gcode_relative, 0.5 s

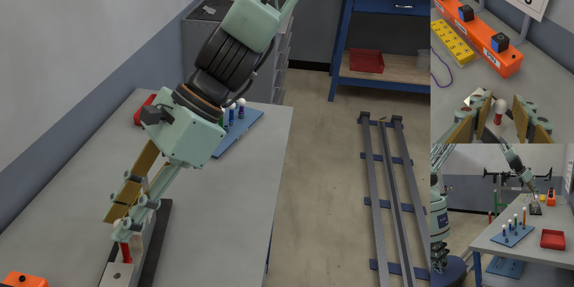R 866 376 1030, 46 44 -77, 69 -73 0, 38. Camera 583 797 1531, 21 -79 -57, -97 -25 0

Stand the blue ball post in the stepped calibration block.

G91 G1 X-4.1 Y-4.5 Z14.9 A0.0 B0.0 C0.0 S42.4
